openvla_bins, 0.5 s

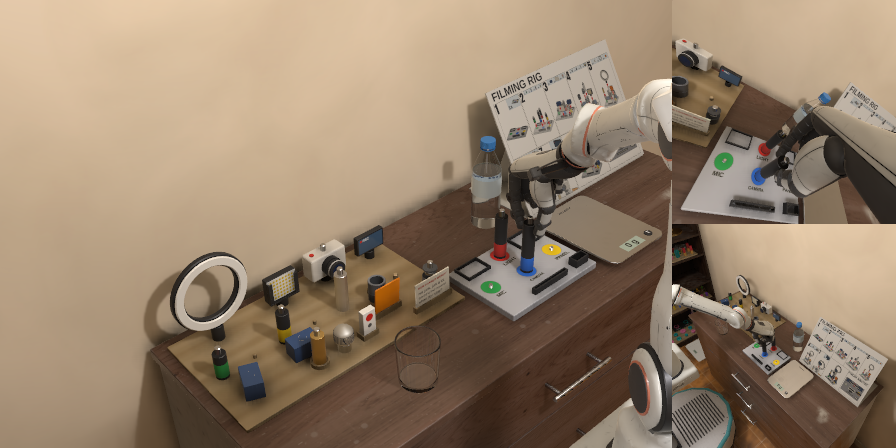R 380 0 1632, 6 83 56, -41 -49 77, 7, tips 14 46 177, 28 86 178, 10 63 99, -14 59 88, -31 57 80. Base. Camera 1862, -7 -83 -55

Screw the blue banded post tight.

128 128 128 128 128 128 27 129 117 129 125 139 130 128 128 128 128 128 128 128 128 128 128 128 128
